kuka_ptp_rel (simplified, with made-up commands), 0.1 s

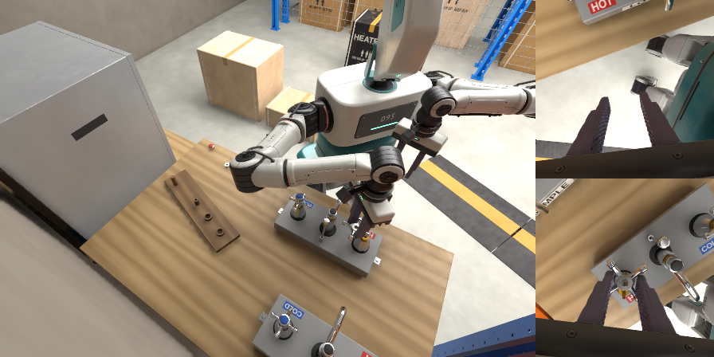R joints 107 52 -83 112 -72 105 -20, 395 -224 199, -1 -1 -100, -99 12 0, 35. L joints 112 17 -79 120 -63 93 -136, 260 20 198, -1 0 -100, -89 -45 0, 45. Torso joints 340. Base. Camera 665 -559 870, -60 19 -78, 33 94 -3

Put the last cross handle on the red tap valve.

R: PTP_REL {A1 -0.92, A2 -2.53, A3 -0.38, A4 0.12, A5 -0.80, A6 -1.32, A7 1.87}
R: GRIP(24.8)
